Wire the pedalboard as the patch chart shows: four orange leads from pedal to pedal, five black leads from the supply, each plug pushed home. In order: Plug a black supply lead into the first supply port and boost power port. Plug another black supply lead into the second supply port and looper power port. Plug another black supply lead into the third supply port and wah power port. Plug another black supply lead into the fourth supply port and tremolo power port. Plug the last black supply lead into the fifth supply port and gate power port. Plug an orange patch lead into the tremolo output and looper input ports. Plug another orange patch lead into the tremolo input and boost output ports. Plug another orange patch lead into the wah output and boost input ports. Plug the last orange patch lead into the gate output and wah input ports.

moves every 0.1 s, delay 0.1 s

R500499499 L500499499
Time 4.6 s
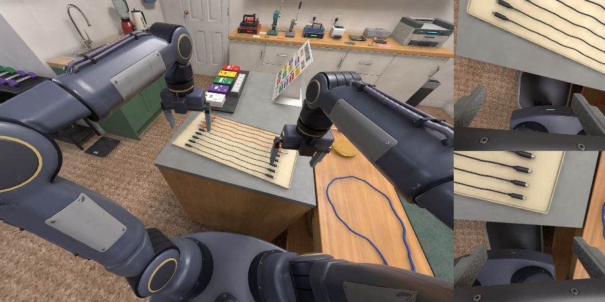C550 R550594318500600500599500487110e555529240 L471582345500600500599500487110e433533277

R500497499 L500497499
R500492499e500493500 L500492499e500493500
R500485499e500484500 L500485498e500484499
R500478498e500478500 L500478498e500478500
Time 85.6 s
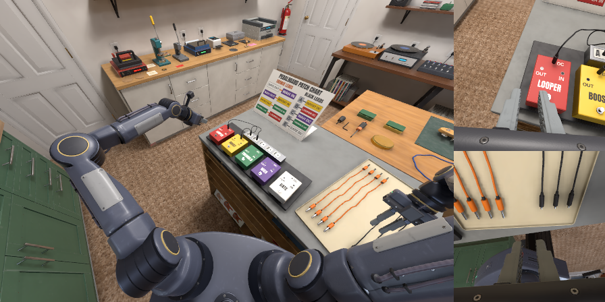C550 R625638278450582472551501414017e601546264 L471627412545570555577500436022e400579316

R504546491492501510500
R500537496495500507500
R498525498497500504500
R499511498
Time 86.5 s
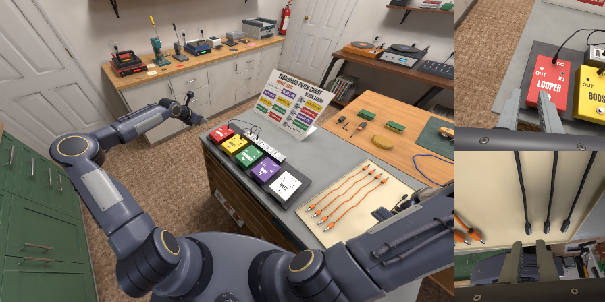C550 R626657275439571465550500413017e612560273 L471627412545570555577500436022e400579315

R499499499
R498499499
hold
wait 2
R496501498
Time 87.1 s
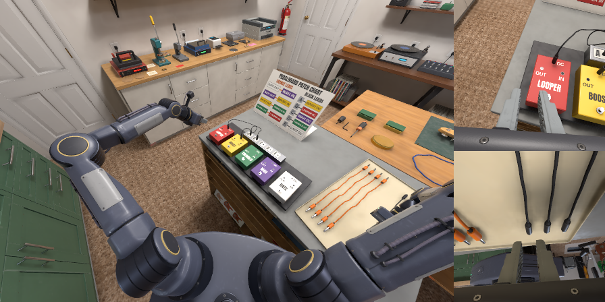C550 R626657275439571465550500413017e612559273 L471627412545570555577500436022e400579315

R492504495
R487508492
R483511490
R485513491
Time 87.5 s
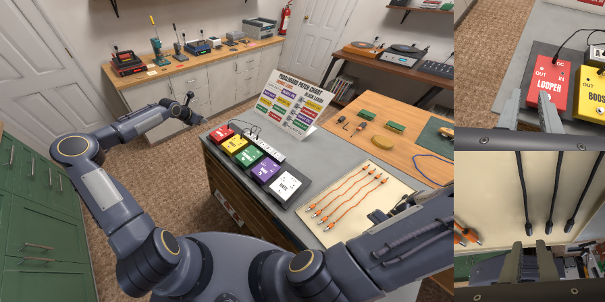C550 R621661272439571465550500413017e611559273 L471627412545570555577500436022e400579315

R489515493
R495514496
R498511498
R500506499
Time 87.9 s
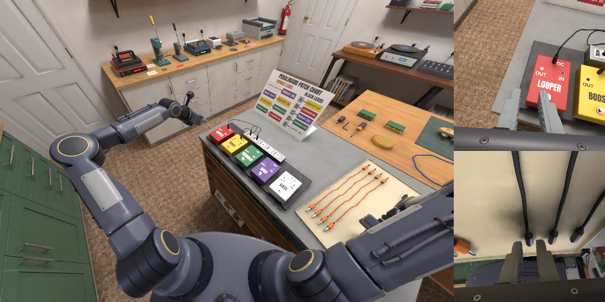C550 R618666270439571465550500413017e613561274 L471627412545570555577500436022e400579315

hold
hold
R499499499500500500483
hold
hold
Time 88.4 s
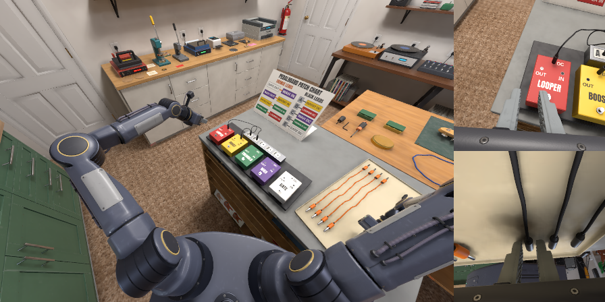C550 R618667270439571465549500413015e613561274 L471627412545570555577500436022e400579315

hold
hold
hold
R501491500
R503480501501500499500
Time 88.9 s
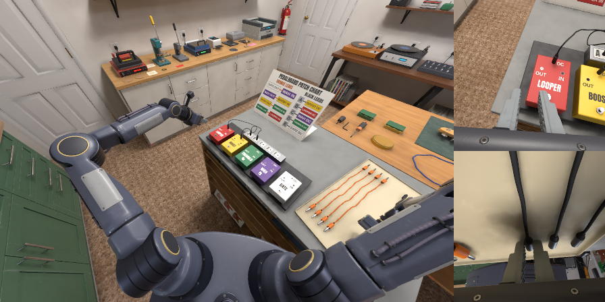C550 R618667270439571465549500413010e612560274 L471627412545570555577500436022e400579315

R510467505505499494500
R517458509508499489500
R524455513510498485500
R529455515512498483500
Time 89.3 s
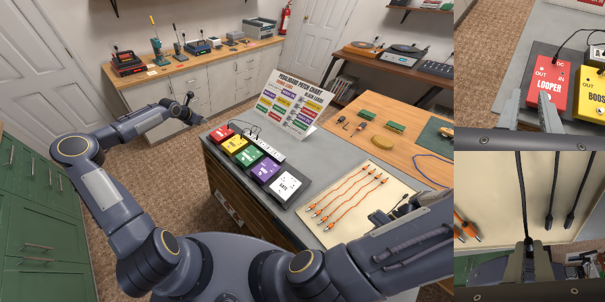C550 R624652273448580470550501414010e603548266 L471627412545570555577500436022e400579315

R531457517513498482500
R533456518513498481500
R534457519513498482500
R535458519513498482500
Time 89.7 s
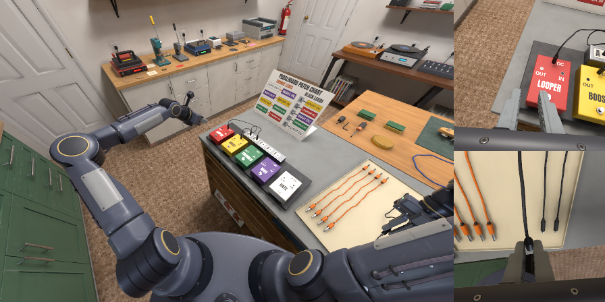C550 R638634281472595485554502416010e593540256 L471627412545570555577500436022e400579316

R536460520513498482500
R538462521513498481500
R540464522514498481500
R542465523514498481500
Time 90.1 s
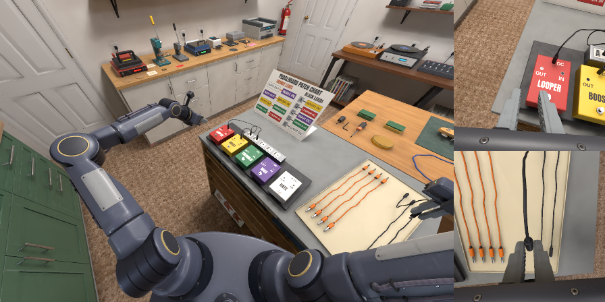C550 R653618290498600503557503418010e589537251 L471627412545570555577500436022e400579316

R544467524513498481500
R546468525513498481500
R546471525513498481500
R547472525513498481500 L501499498500500500540
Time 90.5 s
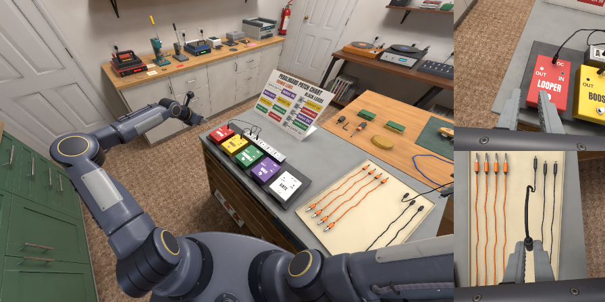C550 R672604300524595521560503420010e590537252 L471628412545570555577500436022e400579316

R547472525513498481500 L506500493500501500540
R545473524513498483500 L514500487500501500540
R540476521512498484500 L524500479500501500540
R536477519510498486500 L532500472500502500540
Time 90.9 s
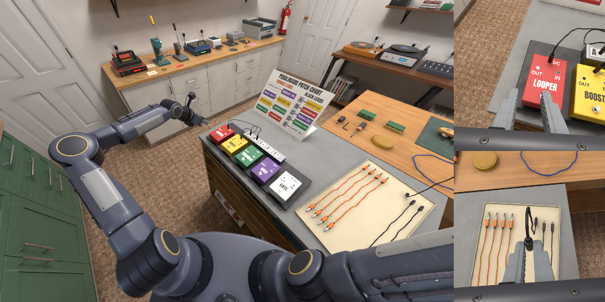C550 R691592311546580538563501423010e594540255 L475628409546570554576500435043e401575315

R529478515507499491500 L536501467500502500500
R523478513504500495500 L538501466500502500500e515480498
R518479510 L539501466500502500500e517481499
R514481508 L539501466500503500500
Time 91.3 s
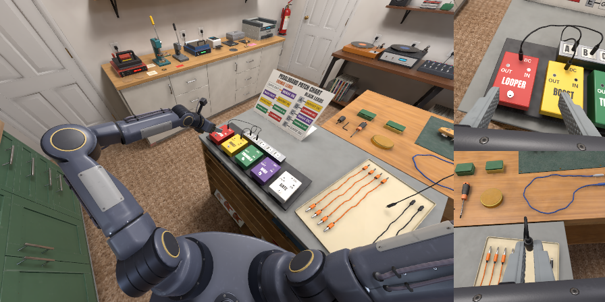C550 R703583317554571545564500423010e600545260 L490628396547571553575500433075e407566313

R511485505 L538501466
R506488503 L538501466500502500500
R499490501 L539501465500503500500e525485502
R491491500499500501500 L538501466
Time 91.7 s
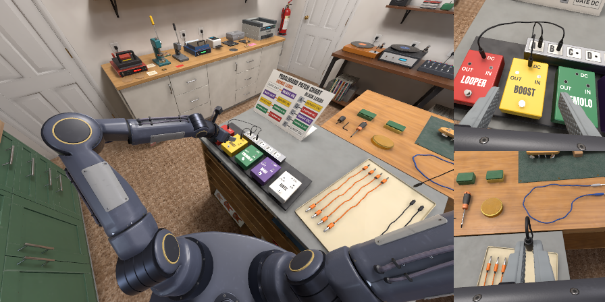C550 R707578320554571545564500423010e603548263 L507629382549570552572501431075e417558313

R484490499498500501500 L538502466500502500500
R480490499498500502500 L538501466500503500500
R474491499497500504500 L538501466e524497508
R469490499496500505500 L539501465499502500500
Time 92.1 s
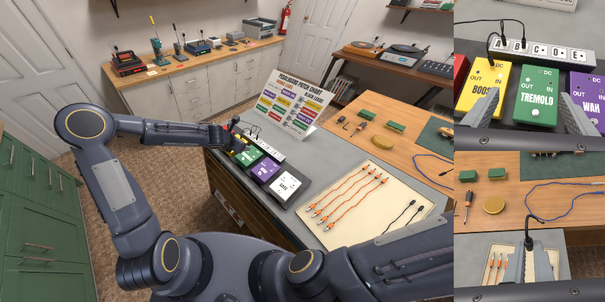C550 R701574320552573544564500423010e599544262 L523630368550571550570501428075e428554314

R464493500496500505500 L538501466500502499500
R460496500496500505500 L538502466500503499500
R454497499495500506500 L538502466500503500500
R449497499494500507500 L538501466500502500500
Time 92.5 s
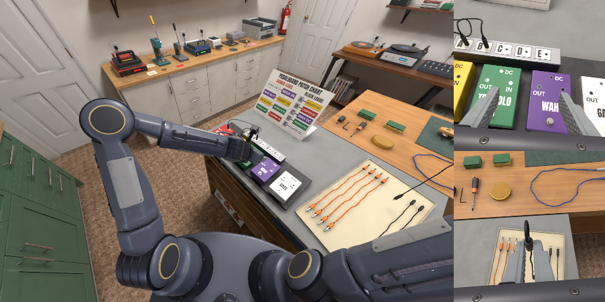C550 R686572320547579539564500423010e591538257 L539631354552571548567500426075e441554318

R444497500493499508500 L538500466500502500500
R440496500493499509500 L538501466500503500500
R437496500493500509500 L538501466e538507507
R438496500492500509500 L537501467500502499500
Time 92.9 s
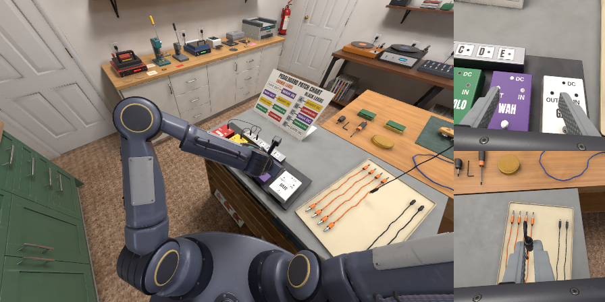C550 R662571321537587531564500424010e583534248 L556631340553571546565501424075e457555321

R438496501492500509500 L538501466500502499500
R439497501493500509500 L538502467500503500500
R442497500493500509500 L539504468
R445497500493500508500 L540508471500502500500
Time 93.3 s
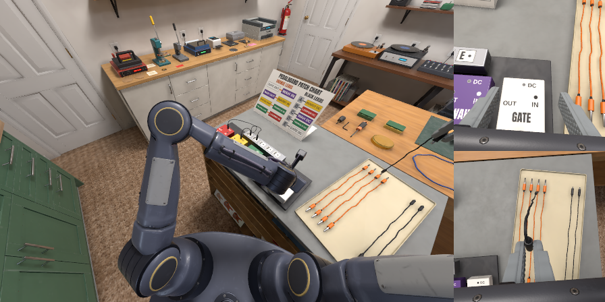C550 R637570322526594522564500423010e581534244 L572633326555571544562500422075e474558320

R451498501494500507500 L540516477
R456498501495500506500 L538523485500502499500e542524498
R461498500496500506500 L535528492e538528499
R466499500496500505500 L531530497e533528499
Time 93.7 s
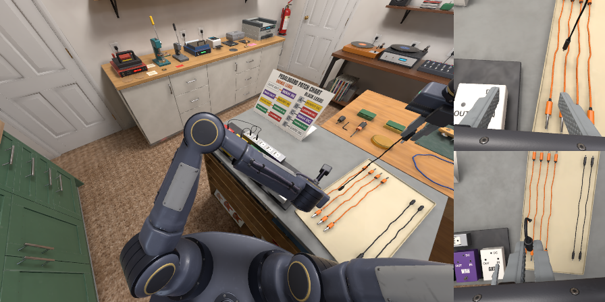C550 R618570322518597514564499423010e581534243 L590641318556571543561500421075e492568318

R472499500497499504500 L523526500
R477499500497499504500 L514518502
R482499499498500503500 L506508501
R486499499
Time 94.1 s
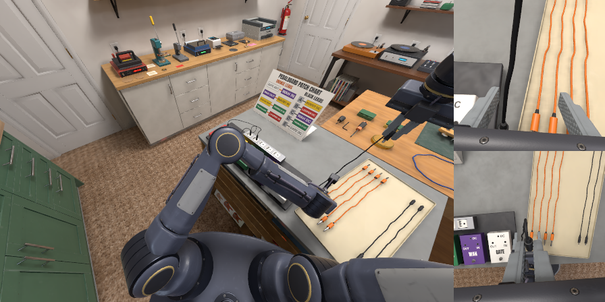C550 R607569322512599509565500424010e581534244 L599651318556571543560500420075e500574317

R492499499 L499499500
hold
hold
hold
